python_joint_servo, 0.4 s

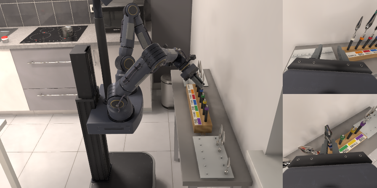R joints -3 37 44 107 -92 82 112, 518 -99 165, 66 -39 -64, -50 -86 0, 13. L joints 33 10 13 147 -35 -52 172, 444 224 144, 95 -24 -22, -25 -97 0, 50. Torso joints 519. Base. Camera 288 -1411 916, -7 85 -52, 100 5 -5
right.servo_j([-0.056, 0.647, 0.762, 1.865, -1.612, 1.436, 1.963])
right.gripper.move(0.013)
left.servo_j([0.572, 0.177, 0.230, 2.557, -0.613, -0.911, 2.993])
left.gripper.move(0.050)
torso.move(0.519)
base.move(0.000, 0.000, 0.000)

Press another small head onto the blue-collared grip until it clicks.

right.servo_j([-0.041, 0.670, 0.750, 1.876, -1.616, 1.407, 1.981])
right.gripper.move(0.000)
left.servo_j([0.571, 0.177, 0.231, 2.555, -0.611, -0.907, 2.994])
